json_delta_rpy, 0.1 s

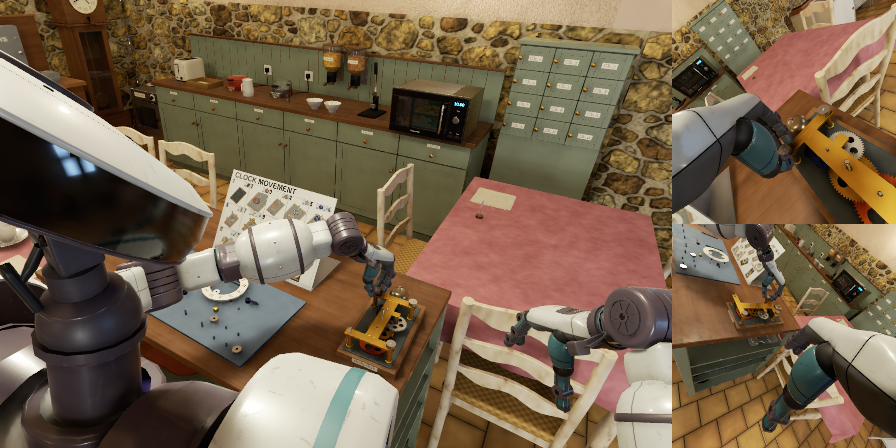R 495 -456 251, 0 0 -100, 87 50 -1, 119, tips 21 -14 152, 30 130 154, 6 130 155. L 804 -101 99, 2 -2 -100, -88 47 -3, 18, tips 21 -39 153, 34 -78 154, 9 -77 154. Base. Camera -108 -245 837, 83 25 -50, 30 -95 3

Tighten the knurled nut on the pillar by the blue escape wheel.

{"left": {"position": {"x": 0.4, "y": 0.2, "z": 0.0}, "rotation": {"roll": -0.1, "pitch": 0.0, "yaw": -6.6}, "grip": 0.13}}
